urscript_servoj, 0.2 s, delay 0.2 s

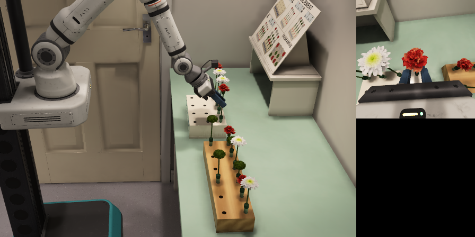R joints 7 40 117 -5 -21 3, 676 -69 952, 69 -5 -72, -8 -100 0, 23. Torso joints 582. Base. Camera 346 -1439 1750, 10 84 -53, 99 -11 2
servoj([0.1229, 0.6895, 2.0444, -0.0955, -0.3615, 0.0555])
rq_move(201)
set_torso([0.582])
set_base([0.000, 0.000, 0.0000])

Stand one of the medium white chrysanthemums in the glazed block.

servoj([0.1252, 0.6562, 2.0761, -0.0995, -0.3609, 0.0579])
